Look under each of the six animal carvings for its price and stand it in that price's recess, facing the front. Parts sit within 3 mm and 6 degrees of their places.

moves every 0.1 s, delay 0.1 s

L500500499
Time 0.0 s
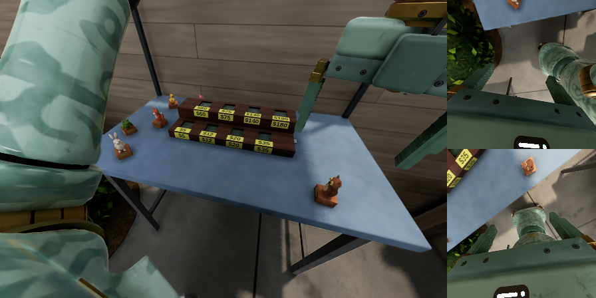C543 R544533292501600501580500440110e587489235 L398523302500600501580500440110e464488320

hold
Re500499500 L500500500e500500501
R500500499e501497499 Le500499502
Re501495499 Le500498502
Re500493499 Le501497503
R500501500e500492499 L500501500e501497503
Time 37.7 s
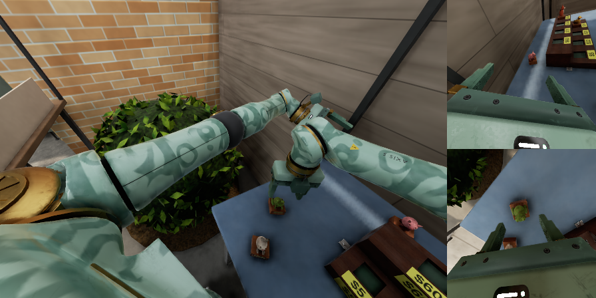C543 R548602311500600500600500493072e594544256 L593575343575530442435547441110e501551323

R499507500
R498519501500499500500
R498529502
R498534501
R498532501
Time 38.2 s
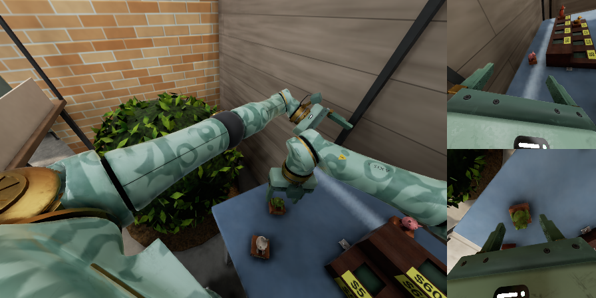C543 R547612312500600500600500494072e593548256 L593575343575530442435547441110e501550323

R498522500
R499511500501500500486
R500504499
R500501499
hold
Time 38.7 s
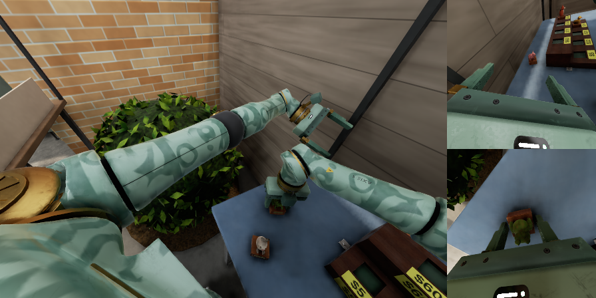C543 R547620312500600500600500494058e591554256 L593575343575530442435547441110e501550323

R500499500500500500478
R500499500
hold
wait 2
R500497499
R500494499
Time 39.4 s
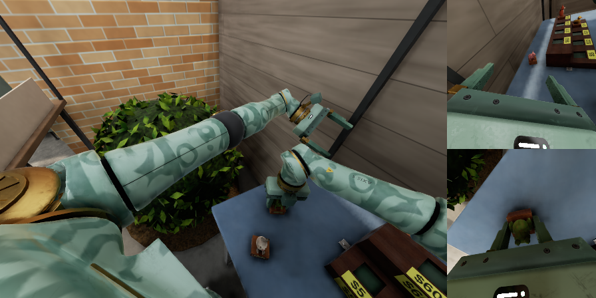C543 R547620312500600500600500494046e591554256 L593575343575530442435547441110e501550323

R500485500e502495499
R501476500 Le499501500
R506467500502502502500
R514461501505505503500
R527459502508510506500
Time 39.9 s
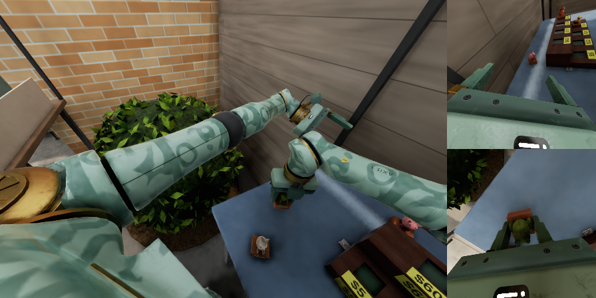C543 R549609312498600503600502492046e594550255 L593575343575530442435547441110e502551323

R538458502511514509500
R545458503512517512500
R548458504513518513500e532503460
R549457505513518514500
R550459504512518515500
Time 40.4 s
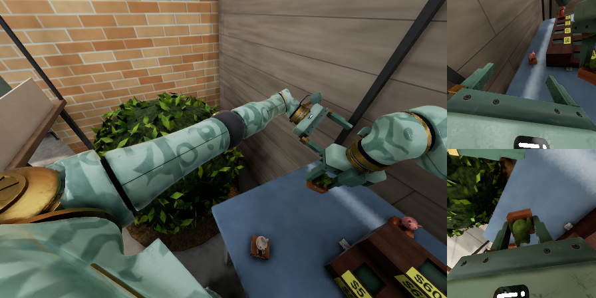C543 R571586314483595527591526468046e611545238 L593576343575530442435547441110e502550323

R549464504511517517500
R548470504511516517500
R542480504510513515500
R534489503508511513500
R522495502505507509500
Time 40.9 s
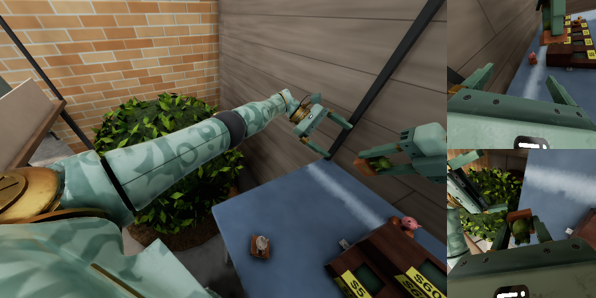C543 R596571317467580551567558453046e620549221 L593576343575530442435547441110e502550323

R511498501502503504500
hold
hold
R499500499500500500500
hold
hold
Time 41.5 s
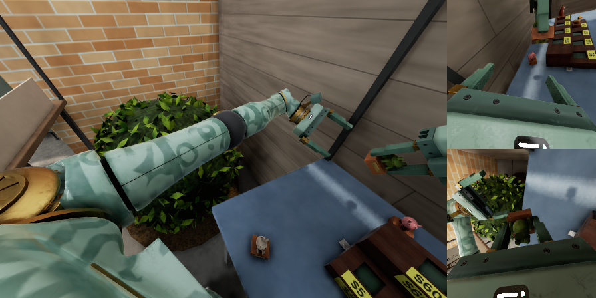C543 R600570317465576554561563451046e621551218 L593576343575530442435547441110e502550323

R501499496499501500500
R503500489496502499500
R508501474490504497500
R512502459484507495500
R516503447479509494500
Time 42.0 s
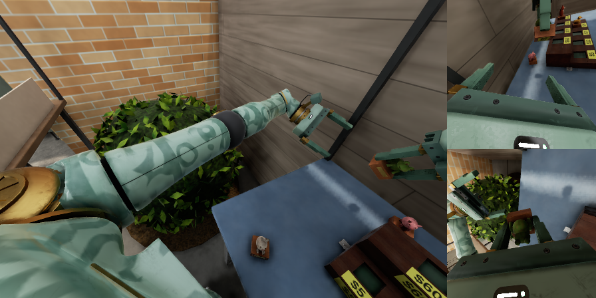C543 R602571312468580550560558445046e622549215 L593576343575530442435547441110e502550323

R519506439476511493500
R521515436476512491500
R520524436477512490500e504492472
R519533441479511490500 Le497503502
R516539449481510491500
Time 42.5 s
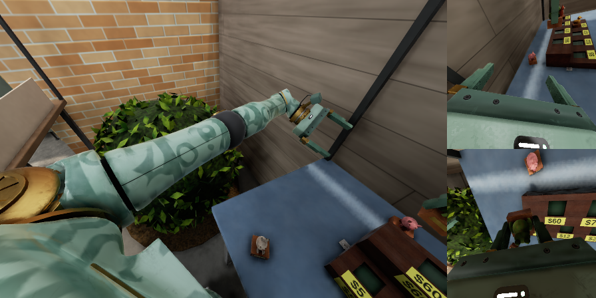C543 R613577281489597519551522417046e626541200 L593576343575530442435547441110e502550323

R510538465487507494500
R505533481493504496500
R502521492497502498500
R500511497
hold
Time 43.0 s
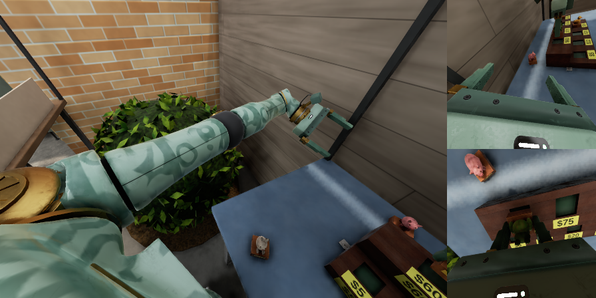C543 R618595265500600500543500410046e626544193 L593575343575530442435547441110e501551323

hold
R500499500
hold
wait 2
R499501500
R498503500
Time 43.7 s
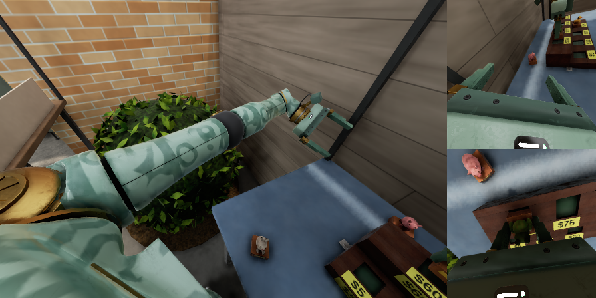C543 R618596265500600500543500410046e626544193 L593575343575530442435547441110e501551323

R498504500
R498504500
R499505500
R499505500
R499505500
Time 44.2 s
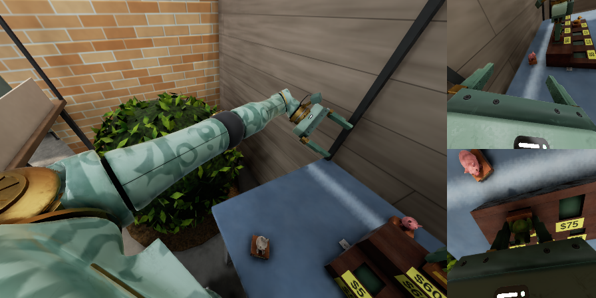C543 R617598265500600500543500410046e626546193 L593575343575530442435547441110e501551323

R499504499
R500504499
R500505500
R500505500
R499504499
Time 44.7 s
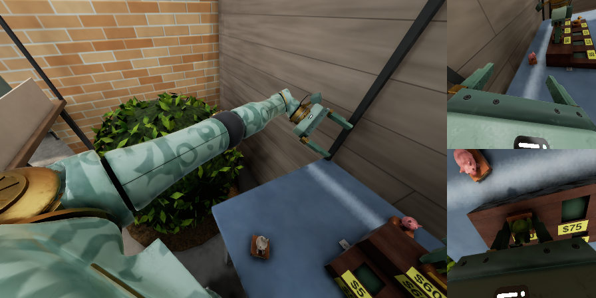C543 R617601265500600500543500410046e626547193 L593575343575530442435547441110e501551323

R499503499
hold
hold
hold
R500500500500500500500
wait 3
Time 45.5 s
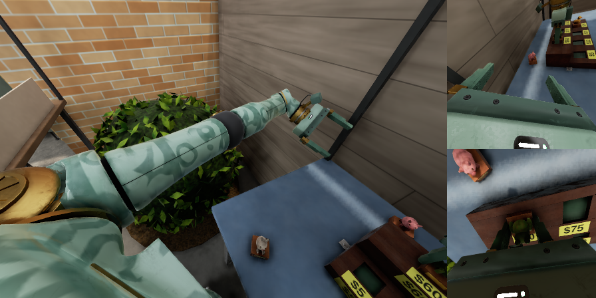C543 R617602265500600501543501410046e626547193 L593575343575530442435547441110e502551323

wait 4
R500499500500500500526
hold
hold
R499500499
R499499499
R499497499
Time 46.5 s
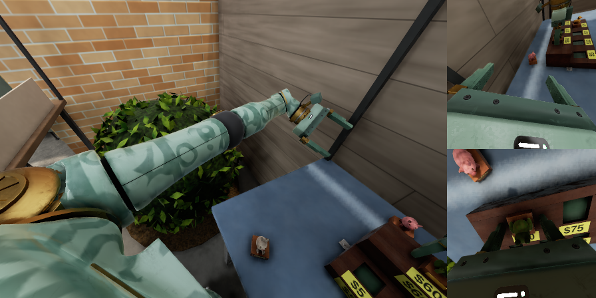C543 R617602265500600501543500410072e626547193 L593575343575530442435547441110e501551323

R500492499
R500481499499499500500
R498469500
R491460502500497500500
R481456503500495500500
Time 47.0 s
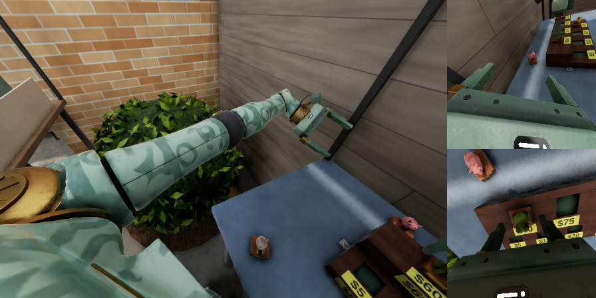C543 R617592265500600500544500410072e626544193 L593575343575530442435547441110e501550323

R466459505500491500500
R453467508500486500500
R446479510500484500500
R442490510499483501500
R441497510499483501500
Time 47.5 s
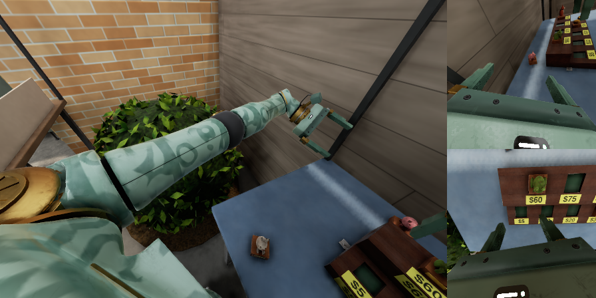C543 R595575269500600500562500422072e626535203 L593575343575530442435547441110e502551323

R440499510500483501500e489503543
R441500511500483501500e485505546
R441503511500483501500e481505548 Le498502502
R440510511500483501500e476508549
R441519511500483501500e472513547 Le498503501
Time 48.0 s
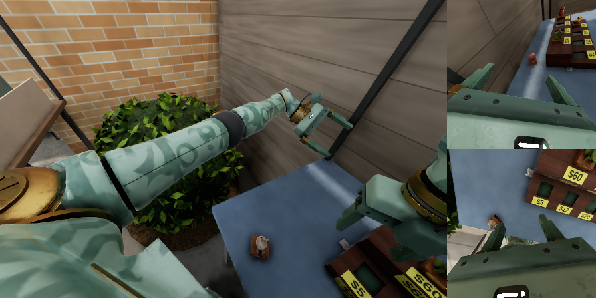C543 R563576275500600499584500446072e618535227 L593575343575531442435547441110e501550323

R441529510501483501500e468519545
R441536510501484501500e465524542 Le498502501
R446536509500485501500e464523537
R455531508500487501500e468520528
R471520505501492501500
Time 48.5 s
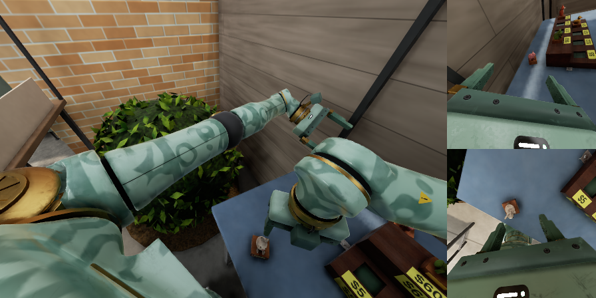C543 R533592280501600499596499472072e601544250 L593575343575530442435547441110e501551323

R484511502501496501500
hold
hold
hold
R499500500
hold
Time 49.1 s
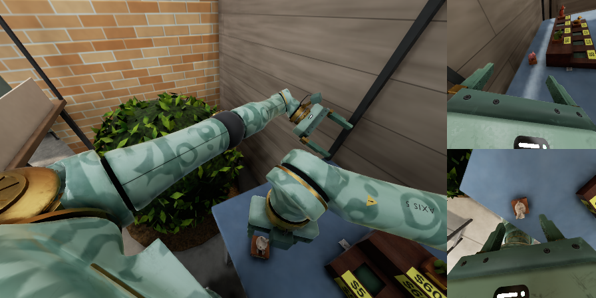C543 R527596281500600500598500478072e595547255 L593575343575530442435547441110e502550323

hold
R500500499
R500502499
R500506500
R499516501
R499526502
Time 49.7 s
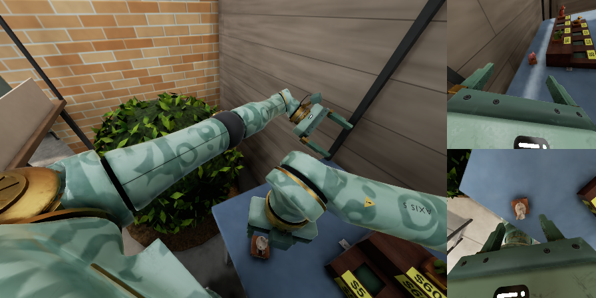C543 R527598281500600500598500478072e595548255 L593575343575530442435547441110e502550323

R499533502
R499537502e497525496
R499535501e497525495
R500530500
R500520500
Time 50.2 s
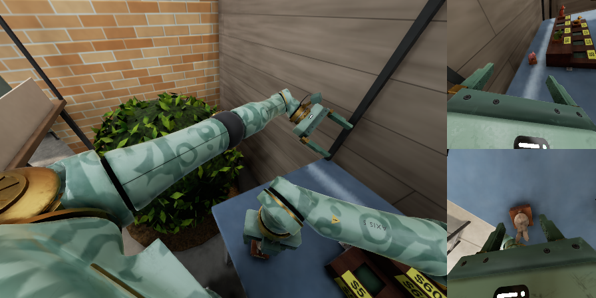C543 R527615282500600499598500478072e593559253 L593575343575530442435547441110e501551323

R500510500501500500486
hold
hold
hold
R499500499500501500478
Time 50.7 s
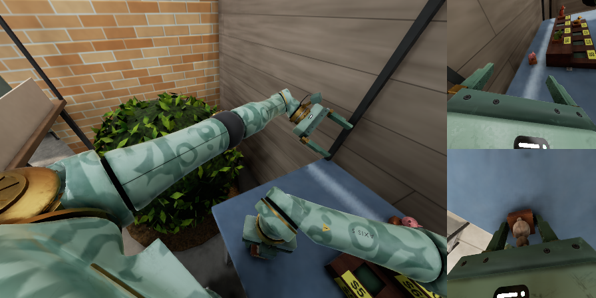C543 R527621282500600500598500478058e593562252 L593575343575530442435547441110e502551323

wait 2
R500500500
R500499500
R500497500
R500494499
R500485499
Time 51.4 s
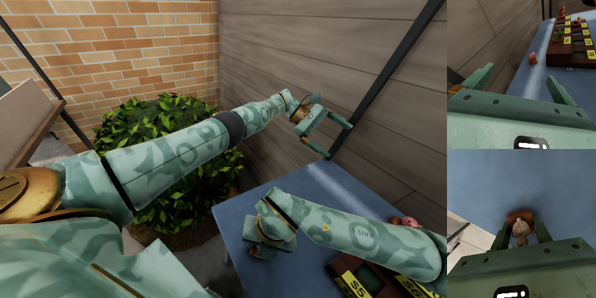C543 R527620282500600500597500477046e593562252 L593575343575530442435547441110e502551323

R501474500
R507465503501501501500e508482500
R515460507503503502500e515481493
R528458513506506504500 Le499500500
R537458517508509506500
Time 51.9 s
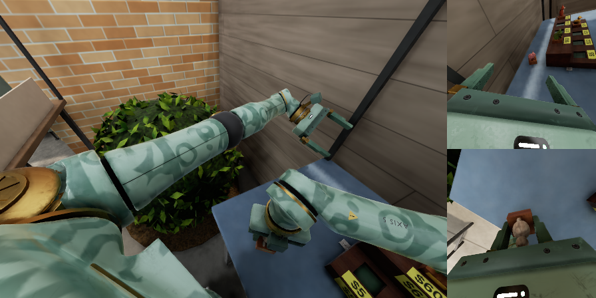C543 R530606284498600502597503475046e597554251 L593575343575530442435547441110e502550323

R544458521510510507500
R547457523510511508500
R548458523510511509500
R547459523510511509500e520495470
R548465523510511509500e516500473
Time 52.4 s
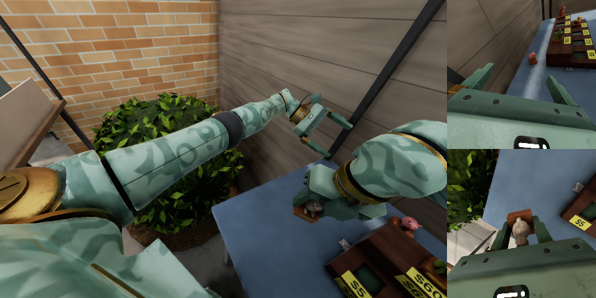C543 R553583295486597521589522460046e613546236 L593575343575530442435547441110e501551323

R548474522509511510500e513504475
R547484523509510510500e510510478
R547491523509510511500
R548496522509510511500
R547498522509509511500
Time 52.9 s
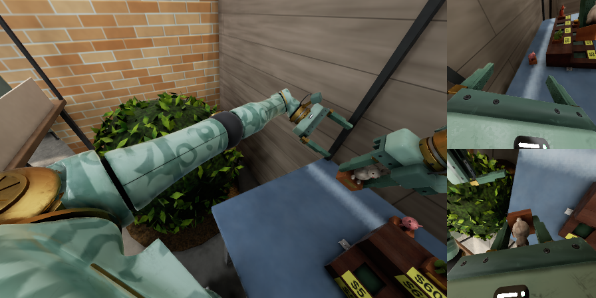C543 R582570309472586542572548449046e620550221 L593575343575531442435547441110e501551324

R541498519508508510500
R533498516506507508500
R520499510503505505500
R509500505502502503500
R503499502
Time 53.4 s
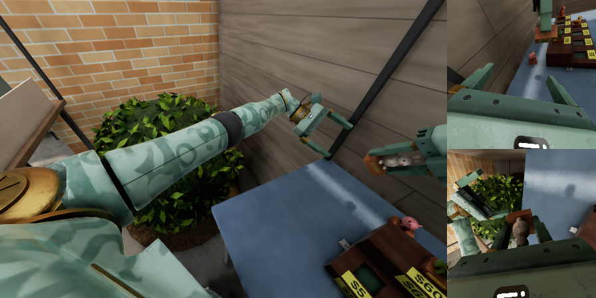C543 R599570317466577553558562447046e620554220 L593575343575531442435547441110e501551324

hold
hold
hold
hold
R498500496499501500500
R497500491497501499500
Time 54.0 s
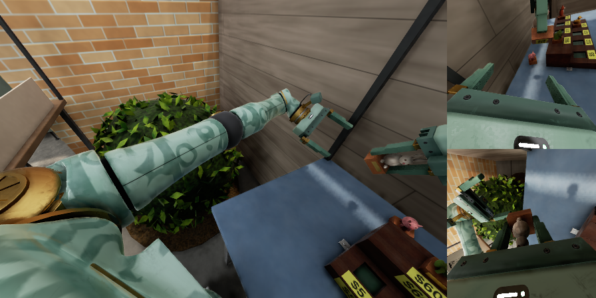C543 R600570317465576554557563447046e620554220 L593575343575530442435547441110e501551324

R495501479492503497500
R493504466487505496500
R490511454482506495500
R488519447479507493500e506492481
R488529443478509492500
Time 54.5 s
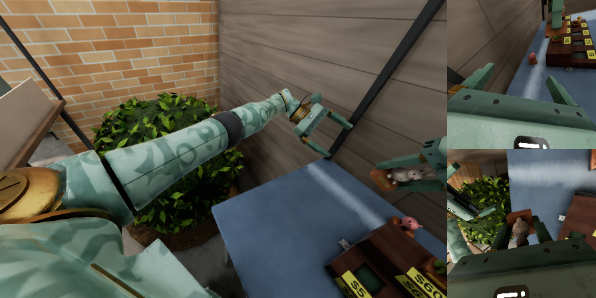C543 R598572304473587542556550433046e623550213 L593575343575530441435547441110e501551324

R488536442479509491500
R488539443479509491500
R488540446480509491500
R491540456484508492500
R493539467489506494500
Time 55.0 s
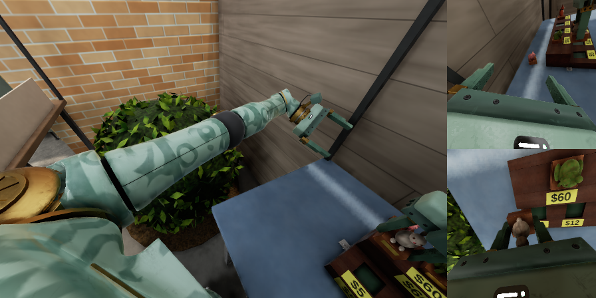C543 R592591275493599511547513413046e625550204 L593575343575530441435547441110e502550323

R496533481494503497500
R498527492497501499500
R499517498
R499509499
hold
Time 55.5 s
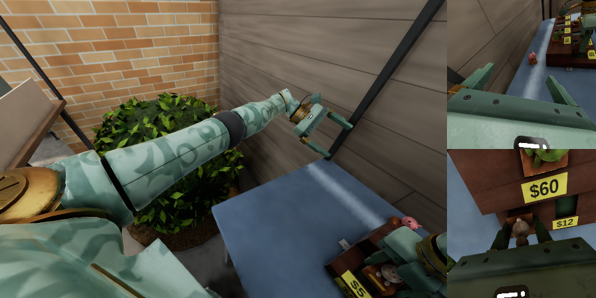C543 R590607265500600500543500410046e624555201 L593575343575530442435547441110e502550323

hold
hold
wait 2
R499501500
R498503500
R498504500
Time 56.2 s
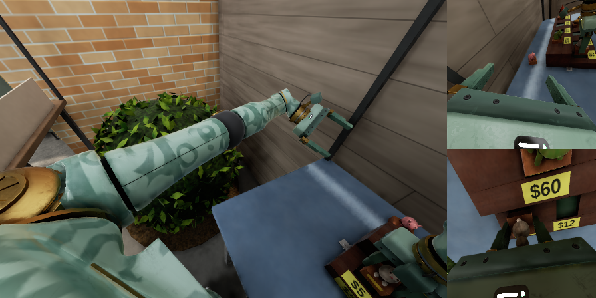C543 R590609265499600500543500410046e624555201 L593575343575530442435547441110e502550323

R498504500
R499504500
R499504500
R499504500
R499504499
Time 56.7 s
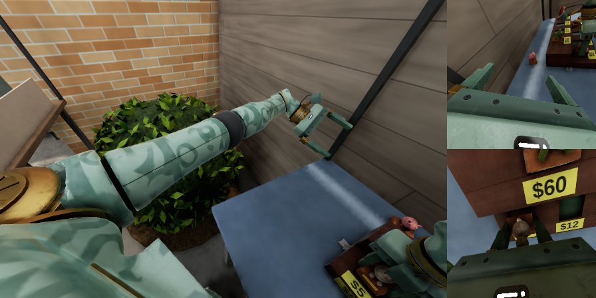C543 R589611265500600500543500410046e624557202 L593575343575530442435547441110e502550323

R500504499
R500504499e499506499
R500504500
R499504500
R500504500
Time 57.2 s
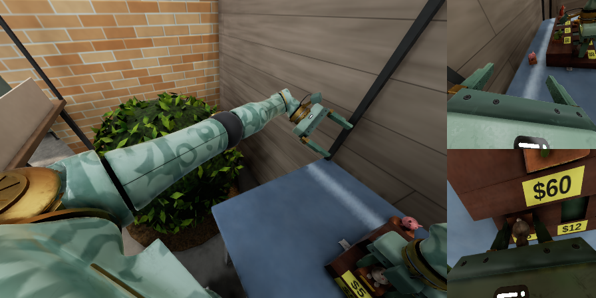C543 R589613265499600500543500410046e623559201 L593575343575531442435547441110e501551324

R500504499
R500503500
hold
hold
R500500500500500500500
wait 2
